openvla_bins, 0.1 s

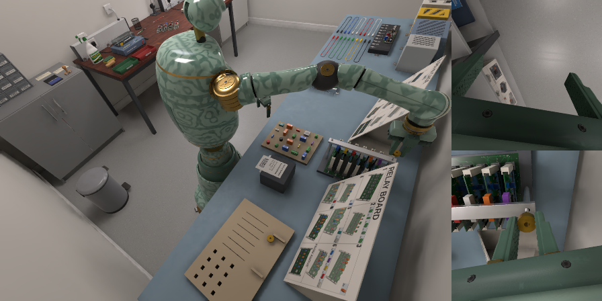R 599 5 786, 14 63 76, 91 22 -36, 22. L 244 -259 1457, 15 62 77, -42 -66 62, 110. Base. Camera 1697, -15 -62 -77

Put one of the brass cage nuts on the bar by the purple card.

128 129 129 128 128 128 0 128 128 128 128 128 128 255 128 128 128
